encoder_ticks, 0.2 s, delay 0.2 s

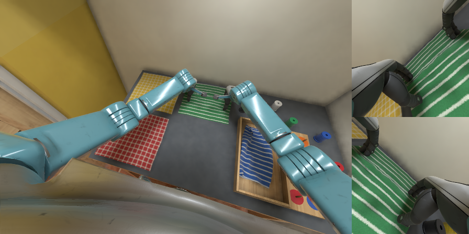R joints 49 8 -47 61 11 -59 42, 625 -105 795, 1 0 -100, 100 -1 1, 62, tips 15 8 124, 21 84 125, 4 85 126. L joints 49 3 -43 58 6 -59 39, 628 81 796, 2 0 -100, -100 0 -2, 52, tips 15 -13 124, 21 -80 125, 4 -80 125. Torso joints 325. Base. Camera 128 19 1366, 51 15 -85, 27 -96 0
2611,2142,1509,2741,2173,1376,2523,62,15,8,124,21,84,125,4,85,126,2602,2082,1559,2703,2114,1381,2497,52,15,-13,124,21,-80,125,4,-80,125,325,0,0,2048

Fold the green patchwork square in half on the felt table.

2610,2142,1509,2740,2170,1380,2525,54,15,10,125,21,82,126,4,83,126,2601,2082,1558,2702,2112,1383,2499,32,16,-22,123,21,-74,125,4,-77,125,324,0,0,2048
